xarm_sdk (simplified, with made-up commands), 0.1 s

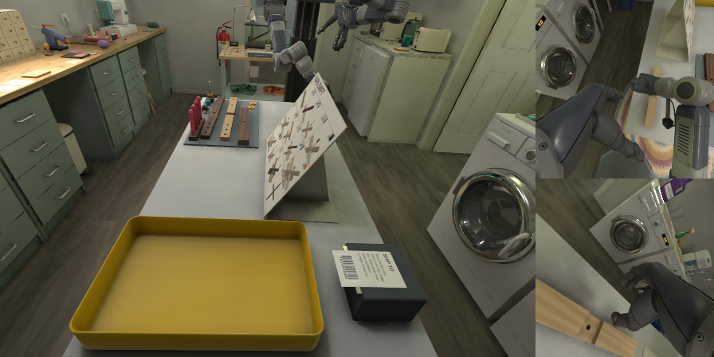R 626 -10 868, 34 -1 -94, 2 100 0, 52, tips 15 14 124, 24 81 125, 6 81 125, -10 41 66, -22 39 59. L 467 18 1111, -5 -51 -86, -78 -52 35, 96, tips 15 12 123, 21 -106 124, 4 -106 125, -13 -107 122, -28 -104 102. Base. Camera 1756 -301 1276, -81 7 -58, 4 100 6
right.set_servo_cartesian([626.0, -10.4, 868.3, -179.9, 20.1, 178.9])
right.set_gripper_position(461)
right.move_thumb(15.2, 13.8, 124.1)
right.move_index(23.6, 80.6, 125.2)
right.move_middle(6.1, 81.0, 125.0)
right.move_ring(-9.7, 40.5, 66.1)
right.move_little(-21.7, 38.9, 59.3)
left.set_servo_cartesian([467.1, 17.7, 1110.6, 157.6, -21.7, -47.8])
left.set_gripper_position(850)
left.move_thumb(15.0, 12.0, 123.1)
left.move_index(21.1, -105.7, 124.2)
left.move_middle(4.0, -106.2, 125.3)
left.move_ring(-12.6, -106.9, 121.6)
left.move_little(-28.2, -104.4, 102.2)
base.move(0.0, 0.0, 0.0)

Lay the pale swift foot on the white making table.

right.set_servo_cartesian([626.7, -14.8, 868.2, -179.9, 20.1, 178.9])
right.set_gripper_position(470)
right.move_thumb(15.4, 12.6, 124.0)
right.move_index(23.7, 80.2, 125.3)
right.move_middle(6.0, 80.6, 125.1)
right.move_ring(-9.7, 40.7, 66.2)
right.move_little(-21.4, 38.9, 58.9)
left.set_servo_cartesian([467.2, 17.9, 1110.5, 157.6, -21.6, -47.8])
